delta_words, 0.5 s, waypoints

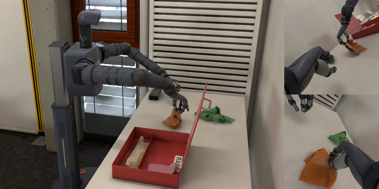R 228 865 1863, 0 100 0, 86 0 51, 0, tips 16 38 124, 20 53 125, 4 52 125, -12 47 122, -27 88 110. L 208 844 2092, 22 81 -55, -47 58 67, 18, tips 15 -30 124, 21 -63 126, 4 -63 125, -12 -64 122, -28 -66 109. Base. Camera 1747, 0 38 93, 100 0 0

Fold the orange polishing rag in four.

R right 18 down 10 away 10t502520492i500487495m501494497r500500500l500502500 L right 0 close 1t500501500i500500500m500500500l500500500 B500500500
